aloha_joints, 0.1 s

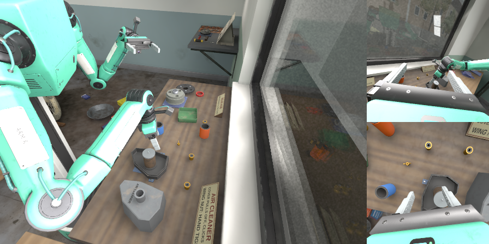R joints 35 48 -55 125 -135 95 62, 464 -215 856, 20 0 -98, 0 -100 0, 73. L joints 5 17 1 140 -103 67 -20, 449 105 1118, 44 -90 -7, -89 -44 14, 110. Torso joints 673. Camera 478 -768 1414, 13 75 -64, 99 -15 2
[0.088, 0.299, 0.013, 2.436, -1.804, 1.167, -0.343, 1.00, 0.602, 0.830, -0.966, 2.186, -2.358, 1.652, 1.083, 0.67, 0.673]

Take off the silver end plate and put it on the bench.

[0.088, 0.299, 0.013, 2.435, -1.804, 1.167, -0.344, 1.00, 0.533, 0.954, -0.945, 2.329, -2.400, 1.612, 1.124, 0.67, 0.673]
